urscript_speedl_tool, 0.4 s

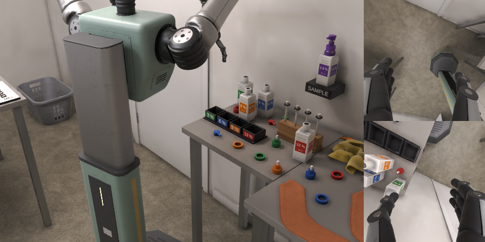R 114 612 1712, 0 100 0, -93 0 36, 111, tips 0 -66 146, 23 63 147, 0 63 147, -23 63 147. L -315 563 1868, 0 100 0, 81 0 -58, 126, tips 0 76 145, 23 -74 147, 0 -74 147, -23 -74 147. Base. Camera 1720, -2 48 88, 100 3 0

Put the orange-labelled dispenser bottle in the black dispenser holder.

speedl(in_tool([0.082, -0.218, 0.083, 0.00, 0.00, -1.20]), a=5) # right
rq_move(82) # right
set_thumb([0.000, 0.016, 0.000]) # right
set_index([0.000, -0.034, 0.000]) # right
set_middle([0.000, -0.034, 0.000]) # right
set_ring([0.000, -0.034, 0.000]) # right
speedl(in_tool([0.000, 0.001, 0.000, 0.00, 0.00, 0.00]), a=5) # left
rq_move(0) # left
set_thumb([0.000, 0.000, 0.000]) # left
set_index([0.000, 0.000, 0.000]) # left
set_middle([0.000, 0.000, 0.000]) # left
set_ring([0.000, 0.000, 0.000]) # left
set_base([0.000, 0.000, 0.000])
